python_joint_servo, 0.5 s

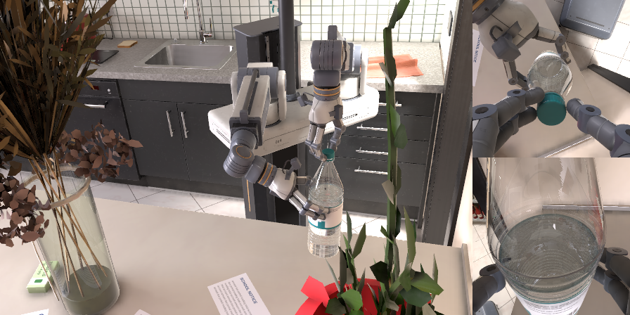R joints 36 85 9 61 -87 -4, 525 -256 165, 53 69 -49, 79 -61 0, 77, tips 0 -49 146, 12 46 146, -12 46 147. L joints -41 111 260 0 -112 -36, 526 -248 318, -1 1 -100, -23 97 1, 27, tips 0 25 145, 12 -15 146, -12 -22 146. Torso joints 679. Camera 1329 -845 918, -78 35 -52, 45 89 -9
right.servo_j([0.637, 1.491, 0.009, 1.066, -1.516, -0.063])
right.gripper.move(0.077)
right.move_thumb(0.000, -0.049, 0.146)
right.move_index(0.012, 0.046, 0.146)
right.move_middle(-0.012, 0.046, 0.147)
left.servo_j([-0.721, 1.938, 0.260, -0.003, -1.949, -0.624])
left.gripper.move(0.027)
left.move_thumb(0.000, 0.025, 0.145)
left.move_index(0.012, -0.015, 0.146)
left.move_middle(-0.012, -0.022, 0.146)
torso.move(0.679)

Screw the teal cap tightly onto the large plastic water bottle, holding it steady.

right.servo_j([0.638, 1.492, 0.009, 1.067, -1.518, -0.063])
right.gripper.move(0.063)
right.move_thumb(0.000, -0.028, 0.144)
right.move_index(0.012, 0.028, 0.145)
right.move_middle(-0.012, 0.029, 0.146)
left.servo_j([-0.719, 1.938, 0.260, -0.003, -1.949, -0.626])
left.gripper.move(0.040)
left.move_thumb(0.000, 0.029, 0.145)
left.move_index(0.012, -0.028, 0.146)
left.move_middle(-0.012, -0.027, 0.147)
